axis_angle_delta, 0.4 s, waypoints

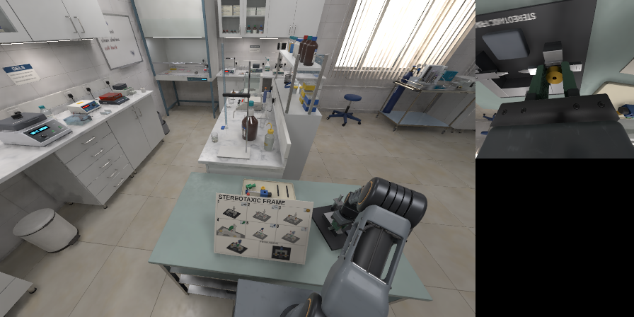R 486 -267 75, 0 -1 -100, -37 93 -1, 25. Base. Camera 25 177 830, 77 10 -63, 13 -99 0

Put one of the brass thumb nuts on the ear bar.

position: 0.0 0.0 -0.1; rotation: 0.00 -0.01 -1.00 53.1; gripper: 0.0
base: 0.0 0.0 0.0
